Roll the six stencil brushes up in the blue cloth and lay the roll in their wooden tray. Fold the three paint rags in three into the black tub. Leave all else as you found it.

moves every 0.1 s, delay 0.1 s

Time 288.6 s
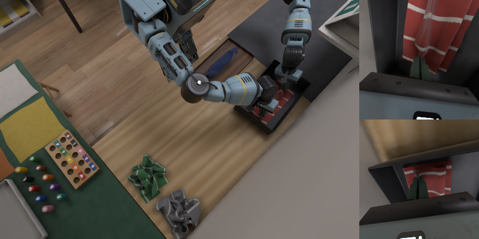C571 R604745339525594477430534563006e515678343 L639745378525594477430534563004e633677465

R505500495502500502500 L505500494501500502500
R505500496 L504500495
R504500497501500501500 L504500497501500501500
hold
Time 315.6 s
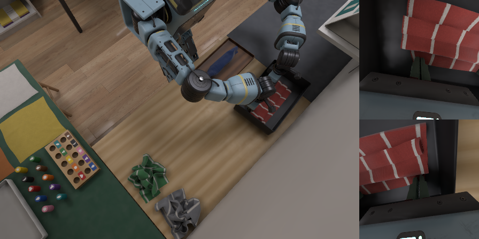C571 R590748350503600498433500426004e516673342 L621749386503600497433500426001e629689464

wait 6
R500500499 L501500500
R500496499 L501495500
R501490499 L501489499
R501487500 L501486498
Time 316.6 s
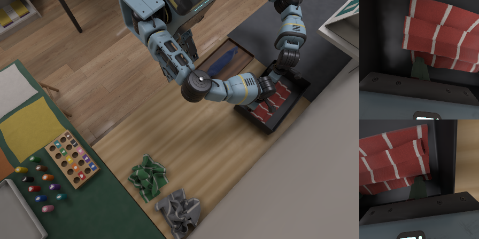C571 R590748350503600498433500426000e516673342 L622748386503600497433500426000e630688464

R501489500 L500488499
R501493499 L500492499
R501496499 L501496499
R500499500
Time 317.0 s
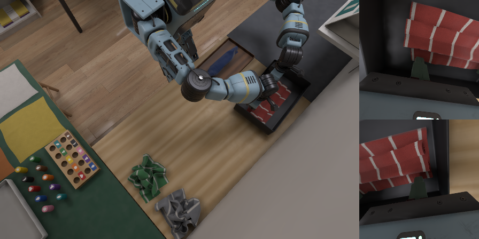C571 R591743350503600498433500426000e516670342 L622743386503600497433500426000e630686464

hold
hold
R500500500500504500527 L500500500500504500527
R499500500500509500500 L499500500500508500500
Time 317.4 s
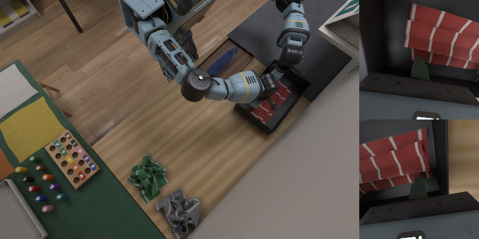C571 R591743350503600498432500426000e515670341 L622742385503600497432500427000e630686464

R499501500500513500500 L499500500501512499500
R499501500501515500500 L500501501501516499500
R498501500501516500500 L500501501500517500500e502495500
R498500500500517500500 L499501501500517500500
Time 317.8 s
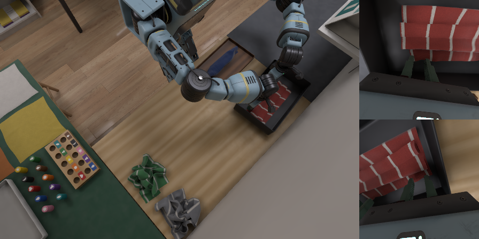C571 R590743350503600498419501441027e515671341 L622742386503600497419501442027e630686463

R498500501500517500500e500496499 L499500500500517500500
R499500500500517499500 L499500500500517499500
R499501500500517499500 L500500501501517499500
R498500500501517500500 L499500500501517500500
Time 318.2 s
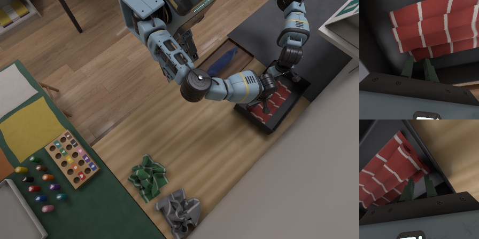C571 R589743350503600497406502465027e515670341 L621742386503600497406502465027e631684464

R498501500501517500500 L499501500500517500500
R499501500500517499500 L499501500500517499500
R498501501500517499500 L500501501500516499500
R498501500501517500500 L499501500500516500500
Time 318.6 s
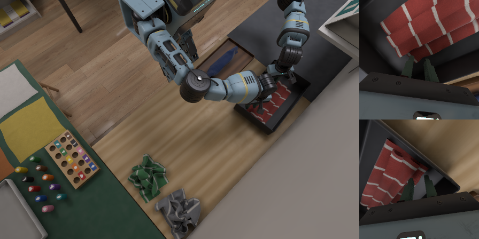C571 R589743350503600497401502487027e514670340 L621743386503600497401503487027e631684463

R498501500501517500500 L499501500501517500500
R499501500500516500500 L499501500501517500500
R498501500500516500500 L499501501500517500500e501495500
R498502501501517500500 L500502501500517500500
